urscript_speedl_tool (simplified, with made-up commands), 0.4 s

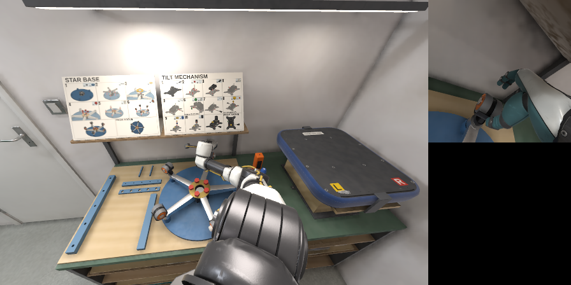R -33 637 732, 6 95 30, 18 -30 94, 74, tips 15 2 125, 24 91 126, 6 91 125, -10 40 65, -21 39 59. Base. Head -65 38. Camera 813, 0 61 79, 100 0 0

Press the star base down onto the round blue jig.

speedl(in_tool([0.016, -0.185, -0.037, 0.24, 0.07, -0.21]), a=5)
rq_move(59)
set_thumb([0.000, 0.000, 0.000])
set_index([0.000, 0.000, 0.000])
set_middle([0.000, 0.000, 0.000])
set_ring([0.000, -0.001, 0.002])
set_little([0.000, 0.000, 0.000])
set_base([0.000, 0.000, 0.000])
set_head([0.00, 0.00])
